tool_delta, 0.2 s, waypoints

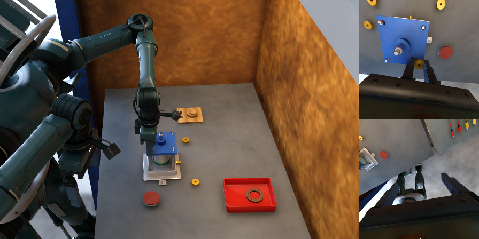R -205 739 628, 0 100 0, -17 0 -98, 110. L -81 970 965, 0 100 0, -3 0 -100, 23. Base. Camera 1105, 1 66 75, 100 -2 0

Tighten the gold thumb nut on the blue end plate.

R500500500 L499502499500500538477 B500500500
